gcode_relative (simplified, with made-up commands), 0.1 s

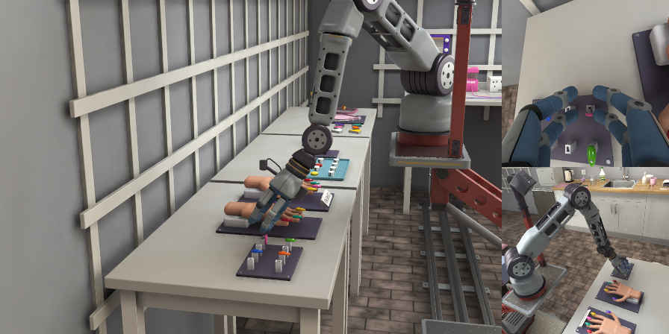R 640 462 76, 53 22 -82, -3 -96 -28, 19, tips 18 -17 147, 18 18 147, -18 18 147, -18 -18 147. Camera 324 1876 606, 23 -94 -26, -97 -23 -2

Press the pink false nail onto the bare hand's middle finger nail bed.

G91 G1 X-0.6 Y0.3 Z-0.1 A-1.3 B-3.4 C-0.2 S19.5
